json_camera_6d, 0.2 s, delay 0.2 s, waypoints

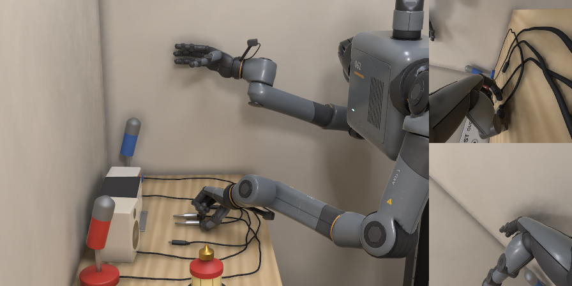R -80 -242 1772, -92 10 -38, -38 -45 81, 96, tips 17 -13 122, 29 106 124, 6 107 125, -18 107 121. L -39 206 1641, -63 72 27, 25 53 -81, 7, tips 17 -30 108, 25 -63 109, 6 -44 75, -13 -40 67. Camera 735, 0 -95 -32
{"right": {"position": [-0.080, -0.242, 1.772], "rotation": [0.093, -0.889, -0.448, -0.381, -0.447, 0.809], "gripper": 0.096, "thumb": [0.017, -0.013, 0.122], "index": [0.029, 0.106, 0.124], "middle": [0.006, 0.107, 0.125], "ring": [-0.018, 0.107, 0.121]}, "left": {"position": [-0.039, 0.206, 1.641], "rotation": [0.731, 0.444, 0.519, 0.255, 0.528, -0.810], "gripper": 0.007, "thumb": [0.017, -0.030, 0.108], "index": [0.025, -0.063, 0.109], "middle": [0.006, -0.044, 0.075], "ring": [-0.013, -0.040, 0.067]}}

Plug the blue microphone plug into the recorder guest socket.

{"right": {"position": [-0.079, -0.242, 1.771], "rotation": [0.094, -0.889, -0.448, -0.382, -0.448, 0.809], "gripper": 0.096, "thumb": [0.017, -0.013, 0.122], "index": [0.029, 0.106, 0.124], "middle": [0.006, 0.107, 0.125], "ring": [-0.018, 0.107, 0.121]}, "left": {"position": [-0.039, 0.214, 1.644], "rotation": [0.730, 0.445, 0.519, 0.254, 0.528, -0.810], "gripper": 0.007, "thumb": [0.018, -0.032, 0.108], "index": [0.025, -0.062, 0.109], "middle": [0.006, -0.044, 0.076], "ring": [-0.013, -0.040, 0.066]}}
